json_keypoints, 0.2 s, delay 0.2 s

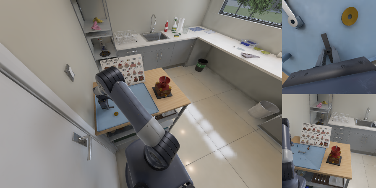R 551 233 18, -1 -1 -100, -97 22 0, 21. Base. Camera 13 126 747, 60 -24 -76, -38 -93 0
{"arm": {"points": [552.0, 233.4, 138.4, 571.5, 227.9, 18.3, 531.3, 237.1, 18.4]}, "base": [0.0, 0.0, 0.000]}

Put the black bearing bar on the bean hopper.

{"arm": {"points": [550.8, 200.7, 170.9, 564.6, 196.5, 50.9, 535.6, 203.1, 51.0]}, "base": [0.0, 0.1, 0.000]}
